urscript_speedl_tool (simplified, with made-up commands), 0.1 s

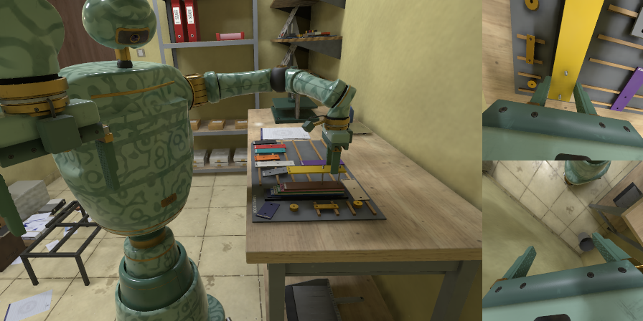R -232 180 312, 0 100 0, 56 0 83, 110. L 255 359 759, 0 100 1, 4 -1 100, 44. Base. Camera 463, -2 40 92, 100 5 0

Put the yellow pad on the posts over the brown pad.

right: speedl(in_tool([0.000, 0.000, 0.000, 0.00, 0.00, 0.00]), a=5)
right: rq_move(0)
left: speedl(in_tool([0.002, 0.003, 0.096, 0.00, 0.00, 0.00]), a=5)
left: rq_move(174)
set_base([0.000, 0.000, 0.00])
